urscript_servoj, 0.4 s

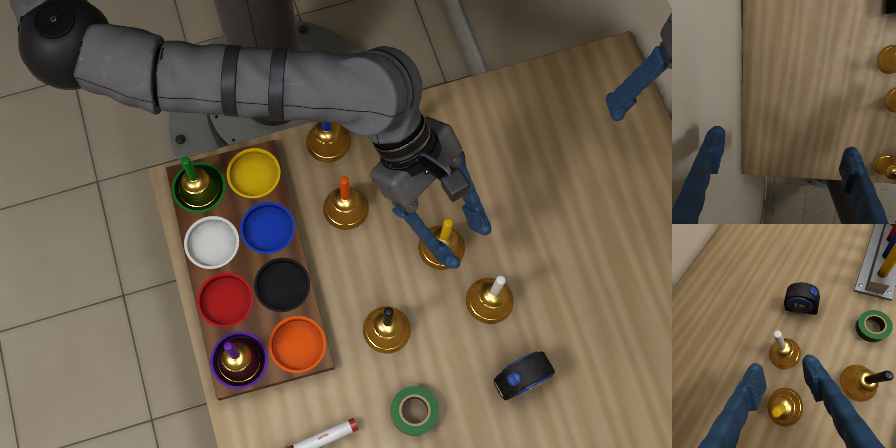R joints 89 9 -92 74 -135 72 -154, 704 89 148, 52 27 -81, 45 -89 0, 42. L joints 88 -14 62 60 46 148 68, 652 368 242, 0 0 -100, -16 -99 0, 124. Camera 976 -143 1199, -31 8 -95, 35 94 -3
servoj([1.5593, 0.1549, -1.5986, 1.2959, -2.3530, 1.2524, -2.6900]) # right
rq_move(169) # right
servoj([1.5395, -0.2419, 1.0741, 1.0495, 0.8057, 2.5852, 1.1902]) # left
rq_move(0) # left

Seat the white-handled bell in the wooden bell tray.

servoj([1.5333, 0.1269, -1.5978, 1.2515, -2.3764, 1.2213, -2.6853]) # right
servoj([1.5398, -0.2417, 1.0749, 1.0493, 0.8055, 2.5857, 1.1897]) # left
